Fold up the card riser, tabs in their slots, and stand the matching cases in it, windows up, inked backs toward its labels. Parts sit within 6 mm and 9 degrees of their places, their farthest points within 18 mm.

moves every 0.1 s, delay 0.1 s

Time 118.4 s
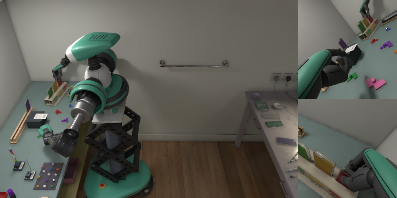C538 R317810704500594467400501503000t516537625i522552626m505550624r487548622l474549609e425766711 L338816561474587543545550426000t533422594i529390621m505460564r490463558l478463554e401740466

Rt500499499i501508501m500503500r500503500l499503500
Rt500494499i501513500m500509500r500511500l499509500
R500499500t499487500i500516498m500513501r500514500l499518500
R500494500t499487501i499516499m500514501r500518500l500514500
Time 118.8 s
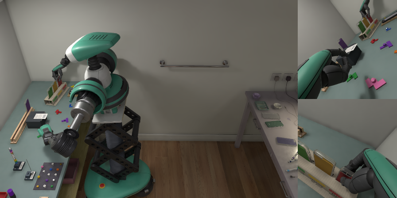C538 R317810704500594467400501503006t516534624i522556627m505554624r487553622l472554609e425766711 L338816561474587543545550426000t533422594i529390621m505460564r490463558l478463554e401740466

R500488500t499493501i499510500m500510501r500511500l500511500
R500480500t500499500r500507500l501506500
R500472500l500504500
R500464500m499501500
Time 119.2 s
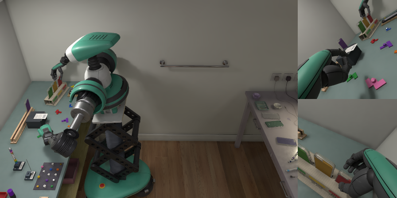C538 R317805704500594467400501503032t515522625i521570626m505569625r487570622l472571609e425764712 L338816561474587543545550426000t533422594i529390621m505460564r490463558l478463554e401740466

R502460497
R505462488500499505500m500501500
R510469478500499511500
R513479472500499514500
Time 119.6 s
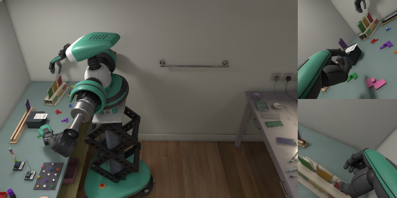C538 R318789702497594467400498503032t515523624i521571626m504570625r487571622l472573609e426760714 L338816561474587543545550426000t533422594i529390621m505460564r490463558l478463554e401740466

R515486470499499515500
R515489470499499516500
R514491471500500515500
R510492477500500512500
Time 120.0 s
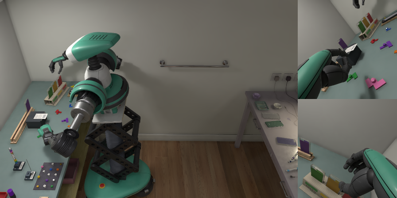C538 R323781689476591467403475502032t515523624i521571626m504571625r487571622l472573609e437772706 L338816561474587543545550426000t533422594i529390621m505460564r490463558l478463554e401740466

R507495484499499508500
R503498492
hold
R500500500500500500500
